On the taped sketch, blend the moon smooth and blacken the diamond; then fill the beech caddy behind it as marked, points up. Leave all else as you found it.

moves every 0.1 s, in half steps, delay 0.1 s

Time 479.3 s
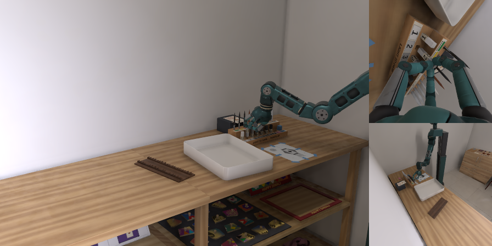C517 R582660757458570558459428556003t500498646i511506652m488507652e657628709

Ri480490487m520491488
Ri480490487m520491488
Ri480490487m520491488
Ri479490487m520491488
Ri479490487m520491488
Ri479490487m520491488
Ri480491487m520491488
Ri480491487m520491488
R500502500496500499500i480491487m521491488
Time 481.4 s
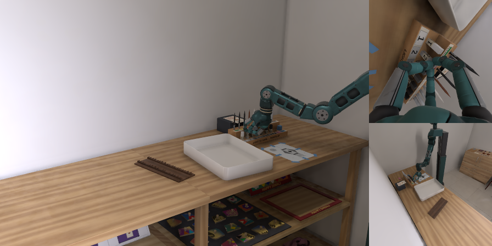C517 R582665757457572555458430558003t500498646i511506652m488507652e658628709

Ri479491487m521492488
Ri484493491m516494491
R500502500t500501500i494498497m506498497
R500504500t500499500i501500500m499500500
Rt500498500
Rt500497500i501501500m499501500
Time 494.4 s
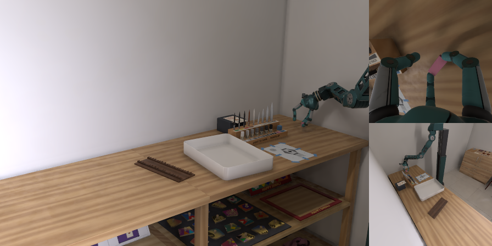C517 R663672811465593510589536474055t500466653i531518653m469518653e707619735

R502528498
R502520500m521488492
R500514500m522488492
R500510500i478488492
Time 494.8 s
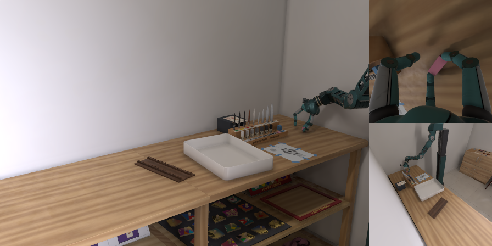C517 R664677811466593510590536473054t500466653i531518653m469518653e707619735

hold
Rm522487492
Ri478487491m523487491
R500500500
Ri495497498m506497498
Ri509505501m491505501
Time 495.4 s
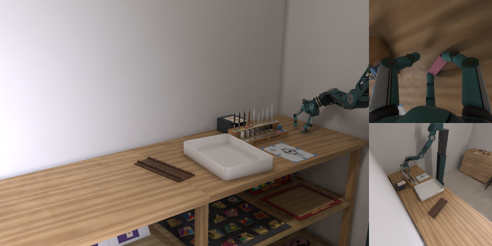C517 R664678811466593510590536473055t500466653i531518653m469518653e707618736

Ri510506501m490506501
Ri510506501m490506501
Ri508505500m492505500
Ri507504499m494504499
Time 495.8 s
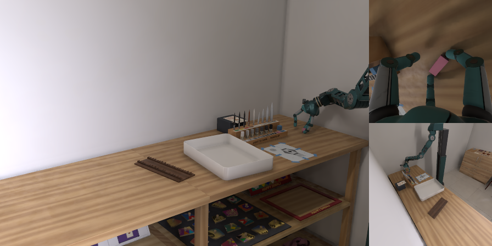C517 R664678811466593510590536473070t500466653i542524654m459524654e707618736

Ri505503498m495503498
Ri504502498m496502498
Ri501501498m500500499
Ri498499500m502499500
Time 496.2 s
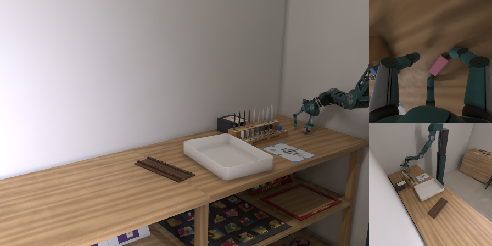C517 R664678811466593510590536473077t500466653i546527651m454526652e707619736

hold
Rm502499501
hold
R500496500500498498500t500503500i498499501m502499501
R500476498503494496500t500506500i493496501m507496500
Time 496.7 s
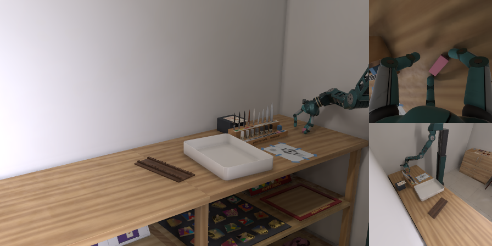C517 R664678811466594510590535474073t500466653i544525652m457525653e707618736

R499452496508488491500i489494501m510494500
R500460488516470479500t500506500i490494500m511494500
R500484480522454468500i489494500m511494500
R502498480526446462500i489493500m511494500
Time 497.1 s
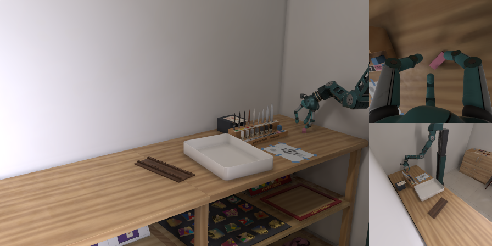C517 R664670808478596515597523497051t500474653i533519653m468519653e705619734

R503500482526444460500i492495500
R505498485524442462500t500505498i495497498m505497498
R505498485524442462500t500500499i498499500m502499500
R505494487522442461500t500501499i497498499m503498499
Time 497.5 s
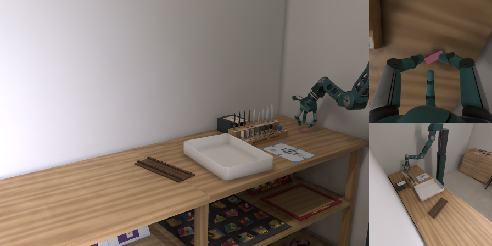C517 R666670805497596529591491541036t500477651i524514652m476514652e700620732

R507494487520442461500t500505498i491495497m509495497
R506494489517440463500t500511497i485491494m515492494
R506496489517440463500t500510496i486492494m513492494
R504498489518440461500t500493503i505503503m495503503
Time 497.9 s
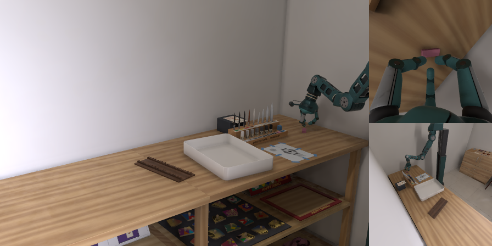C517 R667669803508590544558460571012t500485649i512507648m488507647e696621729

R504500491516442460500
R503500494516442460500
R503504494514440460500t500497501
R503506496512440458500
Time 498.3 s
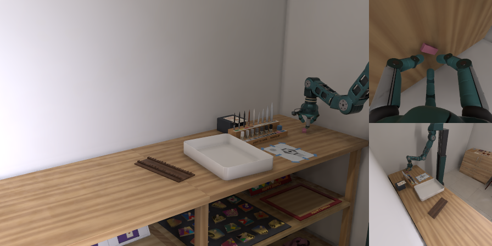C517 R668669802511581558507441581033t500475653i521512652m479512652e693623724

R504504499512442458500
R504502499510442457500
R502500498506442456500
R502498498503442454500
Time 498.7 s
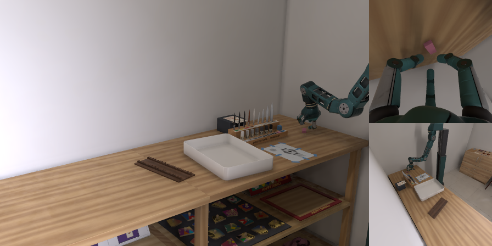C517 R669669802507573568454442567034t500475653i522513652m478513652e691625719

R502494498499444453500
R500492498497446453500
R502492498495446450500
R500492500495444450500
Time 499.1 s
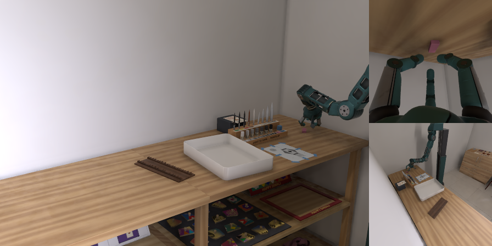C517 R669668801505573568414469539034t500475653i522513653m478513652e690626716

R499492504495446452500
R497494506493446452500
R495498505493446452500
R495500505493446452500
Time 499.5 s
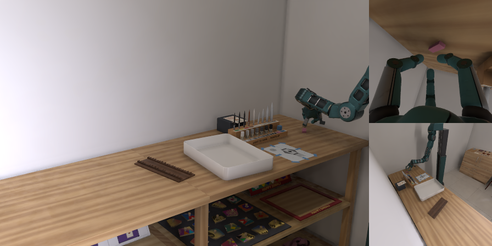C517 R669667802504575566400505500034t500475653i522513653m478513652e690628713

R495500505493446452500
R497498507493446450500
R497500507494448448500
R495502505496450448500
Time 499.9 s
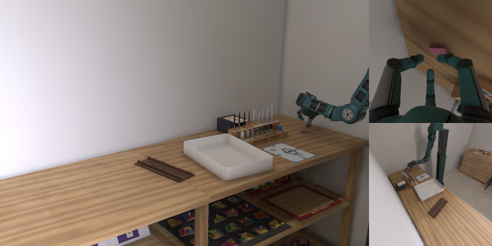C517 R668666804507577563417539461034t500475653i522513653m478513652e692629710

R495500505496452446500
R495502503496452444500
R495504503498454445500
R495514503499462453500
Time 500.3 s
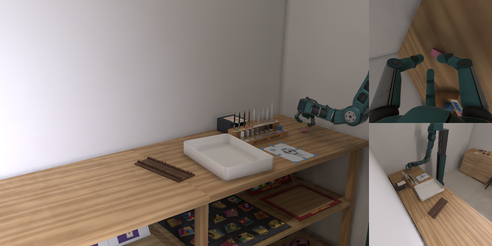C517 R667667805516575565458564436034t500475653i522513653m478513652e694631706

R495524503499470463500
R498530502500484480500
R500530500501494492500
R500520500
